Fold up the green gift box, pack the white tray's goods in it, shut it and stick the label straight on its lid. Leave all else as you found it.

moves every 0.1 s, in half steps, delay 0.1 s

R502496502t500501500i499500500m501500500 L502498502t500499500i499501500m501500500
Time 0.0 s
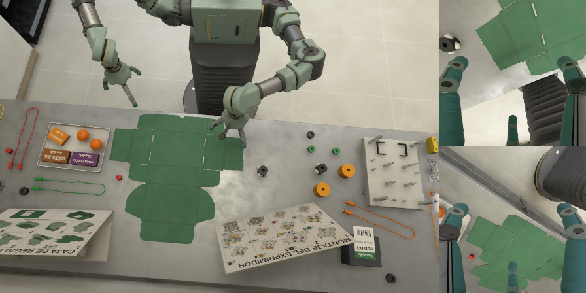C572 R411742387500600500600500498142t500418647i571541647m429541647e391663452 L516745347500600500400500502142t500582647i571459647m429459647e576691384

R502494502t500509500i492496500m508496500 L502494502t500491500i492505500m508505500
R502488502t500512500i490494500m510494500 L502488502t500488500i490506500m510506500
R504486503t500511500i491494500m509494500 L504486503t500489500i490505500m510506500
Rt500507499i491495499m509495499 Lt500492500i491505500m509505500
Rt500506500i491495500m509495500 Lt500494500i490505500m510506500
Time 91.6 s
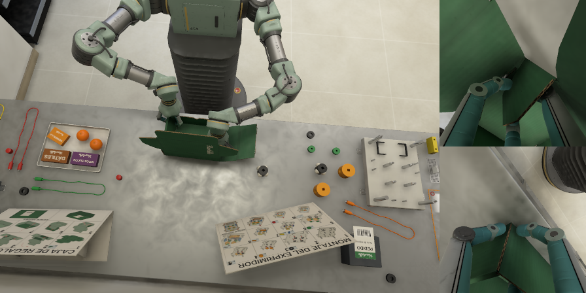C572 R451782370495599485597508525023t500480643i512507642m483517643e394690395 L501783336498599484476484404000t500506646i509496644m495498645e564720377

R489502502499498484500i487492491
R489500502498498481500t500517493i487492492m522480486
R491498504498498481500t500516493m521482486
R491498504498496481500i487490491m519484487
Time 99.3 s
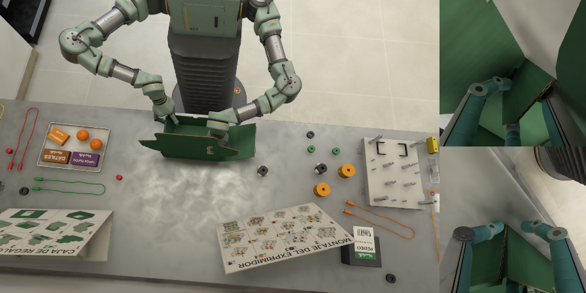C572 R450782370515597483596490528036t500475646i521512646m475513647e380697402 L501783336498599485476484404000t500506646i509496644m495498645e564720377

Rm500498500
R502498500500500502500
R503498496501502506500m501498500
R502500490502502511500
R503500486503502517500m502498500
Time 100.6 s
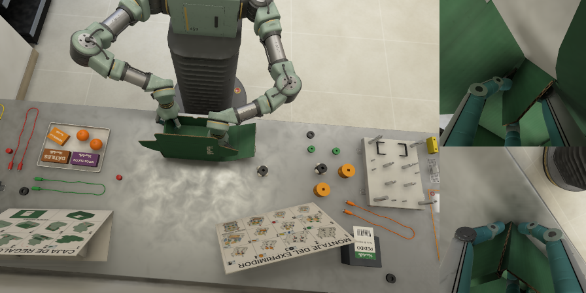C572 R450782367497599485596507525030t500476646i515509647m476514647e393691395 L501783336498599485476485404000t500506646i509496644m495498645e564720377

Ri496497500
R500498500500500498500t500504499i495497497m505497498
R498498500499500494500t500513495i484491490m517490493
R498498502498498489500t500521490i475486482m526485486
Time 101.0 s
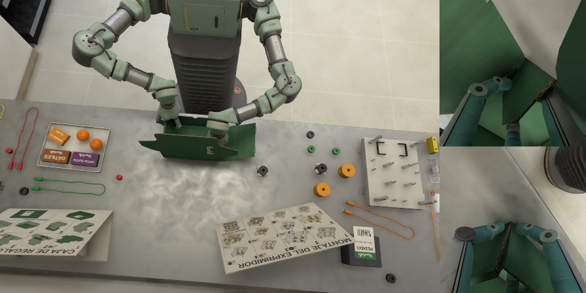C572 R450782367496599485596508525026t500477646i512506647m477514646e393691395 L501783336498599485476485404000t500506646i509496644m495498645e564720377

R498496502498498487500t500516492i480489486m517490491
R500494500498498487500t500517491i479486483m507494496
R500494500498498487500t500519490i477484481m506494497
R500496500498498487500t500521489i475482478m508492495
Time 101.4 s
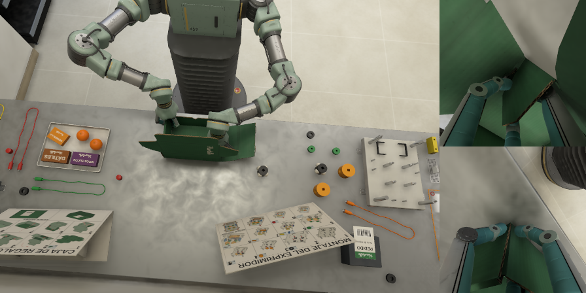C572 R449782367503599484596501527012t500481645i509506645m490508641e387694398 L501783336497599485477485404000t500506646i509496644m495498645e564720377

R498496500499498485500i476481478
R498496500499498485500
R500494500498498487500i477481478
R500494500498500489500
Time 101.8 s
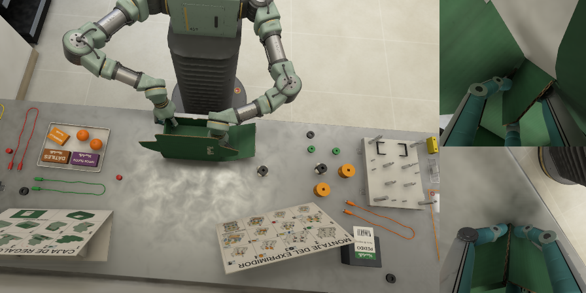C572 R449782367512598483596493528011t500482644i508506645m490508642e382697400 L501783336498599485477485404000t500506646i509496644m495498645e564720377

Rt501520489i478480478m508491494
R502496500499500496500
hold
hold
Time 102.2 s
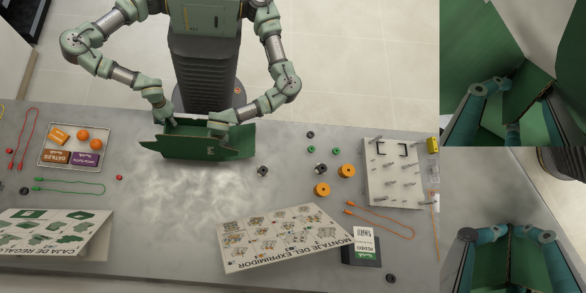C572 R449782367515597482595490528011t500482644i508505644m490508642e380698402 L501783336497599485477485404000t500506646i509496644m495498645e565720377

Rt501515492i482486485m506493496
Rt500505498i494494496m502498499
Rt500499500i501500500m499500500
Rt500498500i502501500m498501500
Rt500498500i502502500m497501500
Rt500497499i502502499m497501499
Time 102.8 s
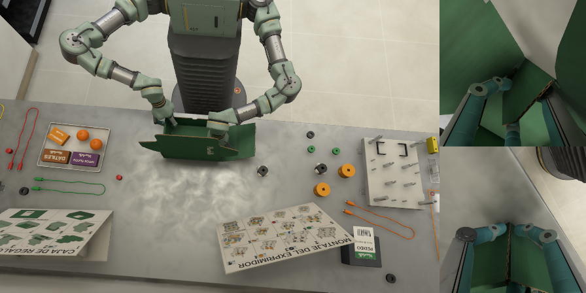C572 R449782367516597482595490528017t500479645i511506645m488510643e380698402 L501783336498599485477485404000t500506646i509496644m495498645e564720377

Rt500492501i513508501m490503502
Rt500490501m487504503
Rt500495502m486504504
Rt500500501m488502503
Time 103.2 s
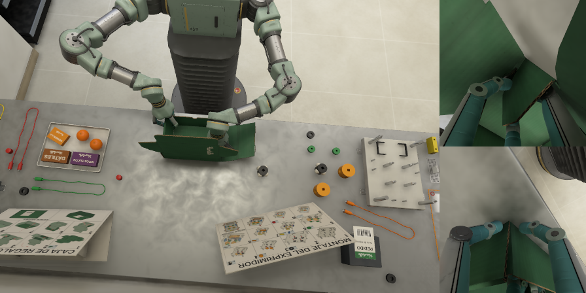C572 R449782367516597482595490528039t500470646i522513646m477515645e380698402 L501783336498599485476485404000t500506646i509496644m495498645e564720377

Rm492501502
hold
hold
R498500502502498502500m500498500
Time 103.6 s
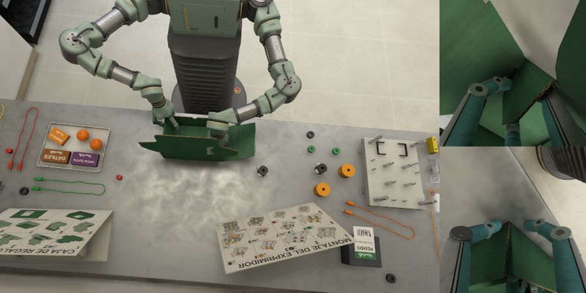C572 R449782367516597482595490528046t500471647i524514646m468517648e380698402 L501783336498599485476485404000t500506646i509496644m495498645e564720377

R495500503501498504500m502498500
R493500503501496504500m503498499
R493498503499496504500m504497499
R491498502501496504500m505497499
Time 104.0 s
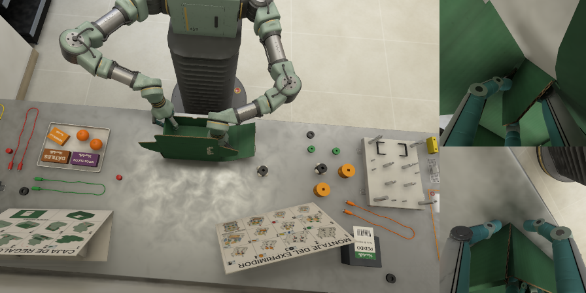C572 R448782367514598483595492530046t500471647i524514646m468517648e380697402 L501783336498599485476485404000t500506646i509496644m495498645e564720377

R491498502501494506500m506497499
R492498498498490508500m507497498
R494498497498482510500
R495498493495474513500m507497498
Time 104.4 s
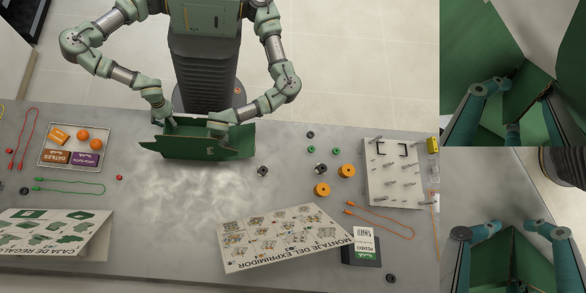C572 R446782367511598483594495535044t500471647i524514646m471516647e381697402 L501783336498599485476485404000t500506646i509496644m495498645e564720377

R496498491495466517500e521492488
R496498489494460519500e519494487
R496498487495460517500m505496499e521494488
R497498485497460518500
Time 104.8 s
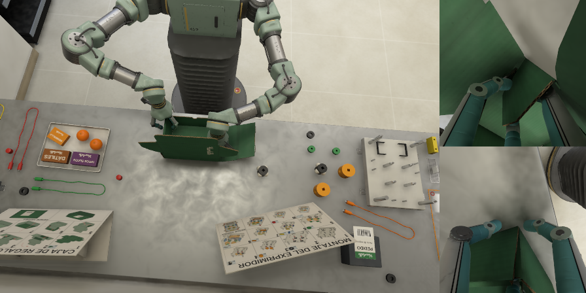C572 R445782365505598482584506555042t500471647i524514646m474516646e384695400 L501783336498599485476485404000t500506646i509496644m495498645e564719377

R497500483497462518500
R498500481497464518500
R500500482497466516500t500504500i497498500m501498500
R501498486497470514500t500505500i496498500m499499500
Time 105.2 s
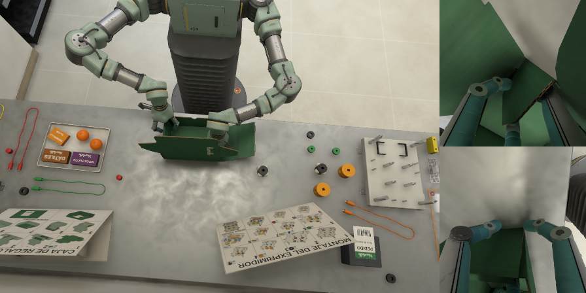C572 R445782362498598481567516573040t500471647i524514646m477515646e387694397 L501783336498599485477485404000t500506646i508496644m495498645e564720377

R500498490498476510500t500505500i496498500
R503498494499486506500t500505500i496498500m499499500
R505500497t500505500i496498500
R506500499t500505500i496498500m500499500
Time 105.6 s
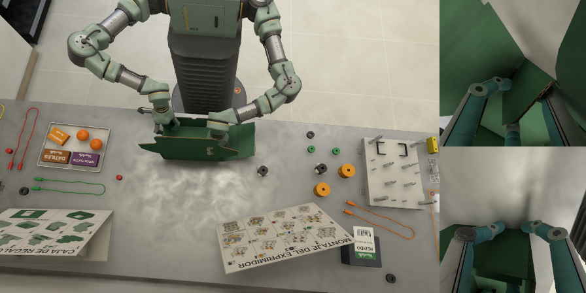C572 R445782360496598479555520581033t500478647i519511646m475515647e389695397 L501783336498599485477485404000t500506646i508496644m495498645e564720377

Rt500505500i496497500
R504500501t500505500i496497500
R506500501t500505500i496497500
R504500501501500496500t500499500i495498500
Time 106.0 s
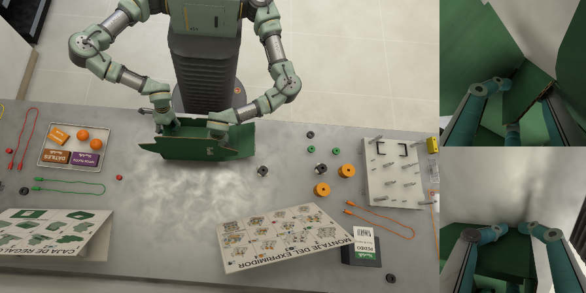C572 R445782360495598479555520581026t500483647i516508647m475515647e389695396 L501783336498599485477485404000t500506646i508496644m495498645e564720377

R504498501500498492500t500499499i495498499
R502498500500498488500i494497499
R502498500498496487500i493497499
R500496500498498487500
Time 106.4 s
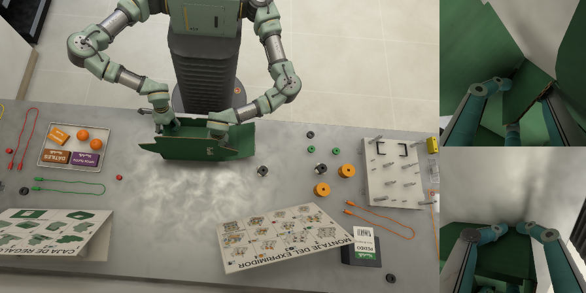C572 R445782360500598479555517581026t500482647i514506648m474515647e386697398 L501783336498599485477485404000t500506646i508496644m495498645e564720377

R502496500499498485500i492498499
R502496498499498485500i492497498
R502496498499496485500i491497498
R502496498498496487500t500505498i489497494m507496497
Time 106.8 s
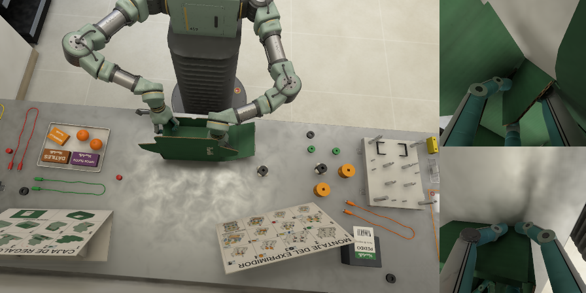C572 R445782360509597479555513582025t500482646i513504649m474515647e381699401 L501783336498599485477485404000t500506646i508496644m495498645e564720377

R502496498498498487500t500514494i478491486m519489492
Rt500521488i469485475m528483484
R504494499499498494500t500520488i470487476m526484484
Ri472490480m524485485
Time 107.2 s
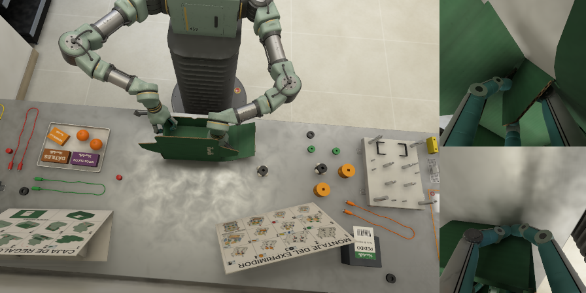C572 R445782360515597479555510583009t500490643i506499644m482511644e378701403 L501783336498599485477485404000t500506646i508496644m495498645e564720377

R506494499i472489479m521487487
hold
Rt500516491i472488478
hold
Rt500517490m519488487
hold
Rt500517490i472488478 Lt500479486i473514481m526514478
R506496499499500496500t500516491i473489480m517489489 Lt500480487i475514482m525513480
R504498499498498491500t500515492i474489481m516489490 Li475513483m524513481
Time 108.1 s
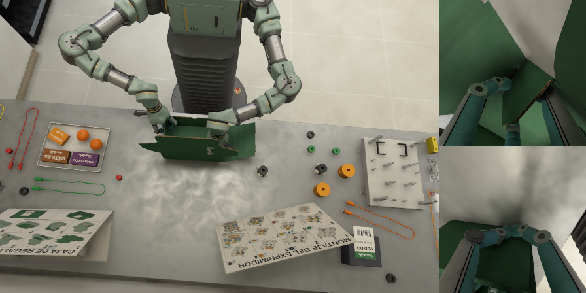C572 R445782360516596479554509583005t500491643i506499645m487508643e377702403 L501783336498599485477485404000t500506646i509496644m495498645e564720377

R504500499498498487500 L501514504494496501500t500488492i482509489m517509487
R505500497498498487500 L499508504485492501500t500502498i496501498m501500497
R506500499i474489482m517490489 L499504504479490502500t500511501i507495502m490493501
L499496504477490502500t500512501i508493502m490492501
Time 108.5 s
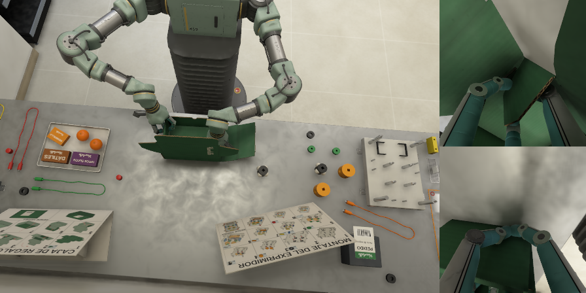C572 R445783360522595478554507584005t500491644i506499645m486509644e374704405 L500783336498598479479479404001t500509645i509496644m493499645e566720378

Ri475490482 L498474510479492502500t500511502i508493503m490492503
Rt500515492m517490489 L498444518483494503500t500505501i506495502m494495502
L500414531t500501500i502499501m498498501
L501394539t500495500i496503500m504502500
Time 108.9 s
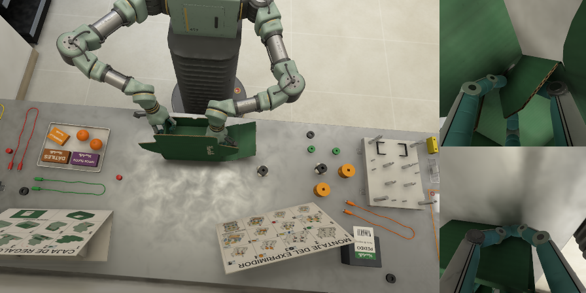C572 R445783359522595478554507584005t500491644i505499646m486509644e374704405 L500777337498594467484467407025t500521647i518489647m483490647e569714378

L491394537502494502500t500494500i495504500m505503500
L474410528505488505500t500495500i494504499m505503500
L447442512511478508500t500494500i494503499m505503500
Rt500513493i477490484m515491491 L425468498516470513500t500495500i494503500m505503500
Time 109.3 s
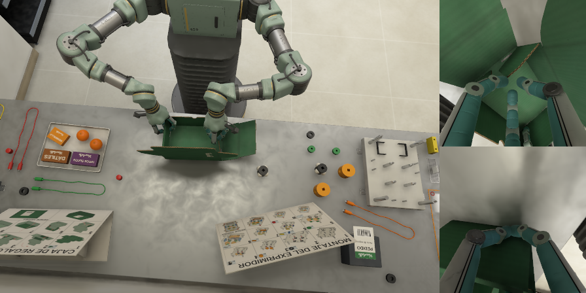C572 R446783359522595478554507584005t500491644i505499646m486509644e374704405 L497760343497595468490468406013t500515647i513493647m488493647e565701378

Rt500512494i479492486m513492492 L412484489517464516500t500495500m505503500
Rt500513493i477490484m515491491 L409488488517464518500t500494500i495503500m505503500
Rt500515491i475489482m517489489 L402490491517464518500t500494499i494503499m505503499
L398494492515466517500t500498499i496502498m504502498
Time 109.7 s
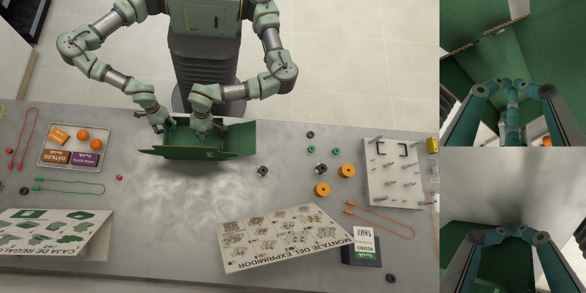C572 R446783359522595478554506584005t500491645i505499646m486509644e374704405 L481757341494597478514478403001t500508647i508496647m493496648e549699376

L387500496513468515500t500495497i493504496m507504496
L380506499513470515500t500495498
L374508500514472513500m506504497
L382508499512474513500
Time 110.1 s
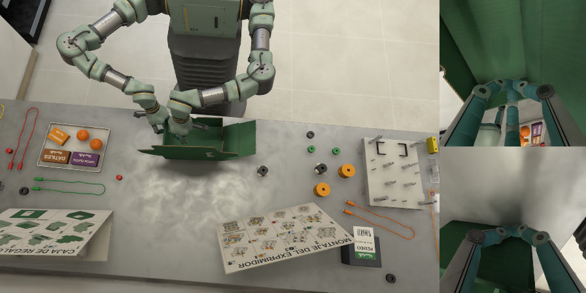C572 R446783359522595478554506584005t500491645i505499646m486509644e374704405 L459757341489598485535490407000t500507647i507496647m494496647e528700376

L416504502506482509500
L461500502
hold
hold
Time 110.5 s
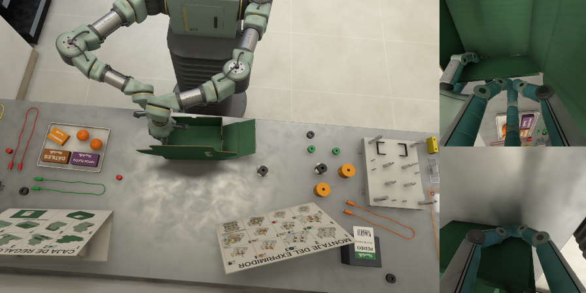C572 R445783359523595478554506584005t500491644i505499646m486509644e374704405 L445759341486598489544496411000t500507647i507496647m494496647e517702379

hold
L502498502
hold
L502498502500498500500
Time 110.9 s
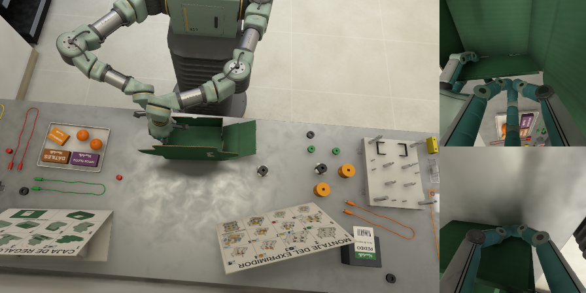C572 R445783359522595478554506584005t500491645i505499646m486509644e374704405 L445759340486598488544496410000t500507647i507496647m494496647e517702379

L502508502
L504518501500496500500t500496498i494503497
L506524501m506503497
L508522502
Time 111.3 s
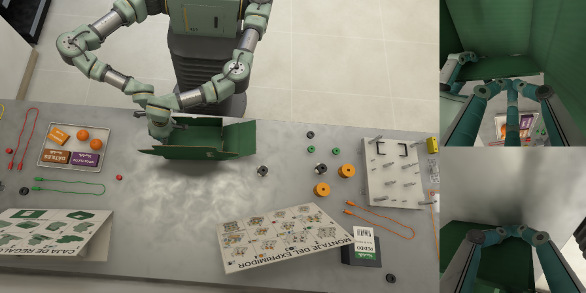C572 R445783359522595478554506584005t500491645i505499646m486509644e374704405 L445761340486598488546496411000t500507647i507496647m494496647e517704378

L510518502
L510522502
Rt500513493i477490484m515490491 L508528500t500493496i492505496m510506494
Rt500515491i475489481m518489488 L506536499t500486492i483510489m519511487
